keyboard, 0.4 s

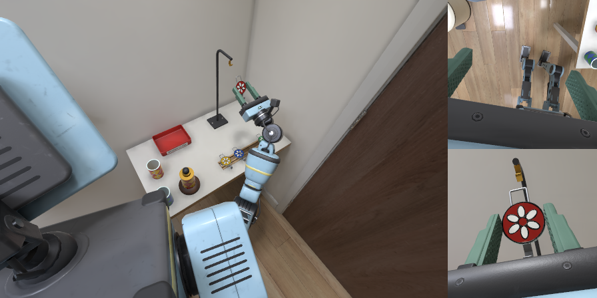R 78 475 623, -53 -34 77, 82 1 57, 49. L -609 318 300, 0 100 0, 94 0 33, 110. Base. Camera 808, 2 81 58, 100 -2 0

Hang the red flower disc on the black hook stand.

R> a6 r12 w8 i2 j1 x6
